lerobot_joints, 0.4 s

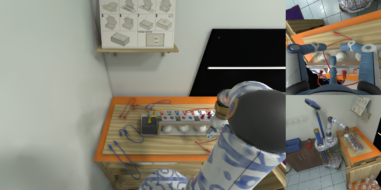R joints 27 10 -6 117 -13 53 -69, 351 -241 1048, -10 -18 -98, 70 69 -19, 37, tips 0 -28 133, 23 13 133, -22 13 133. Torso joints 573. Base. Head 0 40. Camera 25 152 1607, 76 0 -64, 0 -100 0
{"j1.pos": 26.7, "j2.pos": 9.5, "j3.pos": -5.7, "j4.pos": 117.3, "j5.pos": -13.3, "j6.pos": 53.4, "j7.pos": -69.1, "grip.pos": 26, "thumb_x.pos": 0.0, "thumb_y.pos": -27.7, "thumb_z.pos": 133.2, "index_x.pos": 23.0, "index_y.pos": 13.4, "index_z.pos": 133.1, "middle_x.pos": -22.2, "middle_y.pos": 12.9, "middle_z.pos": 132.9, "t1.pos": 572.7, "forward.pos": 0.0, "left.pos": 0.0, "turn_left.pos": 0.0, "pan.pos": 0.1, "tilt.pos": 40.1}

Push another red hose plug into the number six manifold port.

{"j1.pos": 19.5, "j2.pos": 15.6, "j3.pos": -3.8, "j4.pos": 120.5, "j5.pos": -30.0, "j6.pos": 50.2, "j7.pos": -62.8, "grip.pos": 15, "thumb_x.pos": 0.0, "thumb_y.pos": -20.8, "thumb_z.pos": 132.7, "index_x.pos": 15.8, "index_y.pos": 9.0, "index_z.pos": 132.9, "middle_x.pos": -15.6, "middle_y.pos": 8.3, "middle_z.pos": 132.7, "t1.pos": 572.7, "forward.pos": -0.1, "left.pos": 0.1, "turn_left.pos": 0.0, "pan.pos": 0.1, "tilt.pos": 40.2}
